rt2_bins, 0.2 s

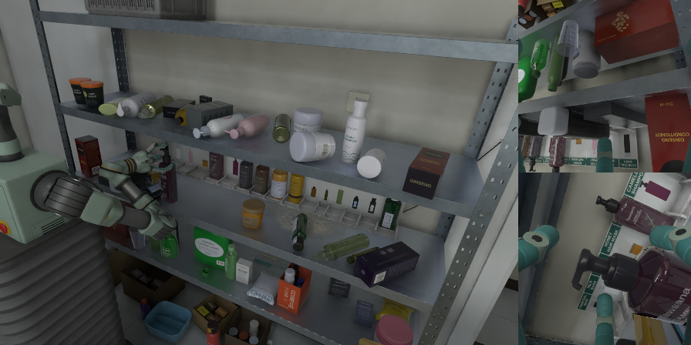R 539 -111 1208, 97 -22 -3, 0 13 -99, 88, tips 0 -52 147, 45 26 146, -45 26 146. L 326 394 1026, 46 -25 -85, 2 96 -27, 142, tips 0 82 147, 71 -41 147, -71 -41 147. Base. Camera -417 -1022 1766, 81 38 -44, 45 -89 5

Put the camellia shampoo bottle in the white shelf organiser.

0 133 134 124 112 124 105 97 128 128 128 128 128 128 128 128 128 128 129 128 128 128 128 0 128 128 128 128 128 128 128 128 128 128 128 128
